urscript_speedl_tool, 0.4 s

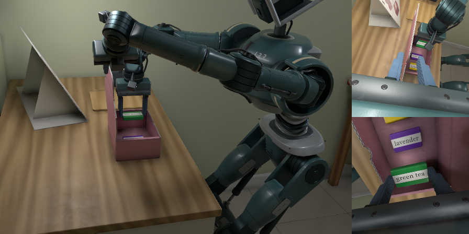R -108 578 1199, 0 100 1, -96 0 -26, 69. L -148 356 1011, -16 71 69, 96 -4 27, 28. Base. Camera 1464, 3 44 90, 100 -7 0

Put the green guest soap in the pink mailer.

speedl(in_tool([0.003, 0.004, 0.134, 0.00, 0.00, -0.01]), a=5) # right
rq_move(72) # right
speedl(in_tool([0.000, 0.000, 0.000, 0.00, 0.00, 0.00]), a=5) # left
rq_move(190) # left
set_base([0.000, 0.000, 0.000])
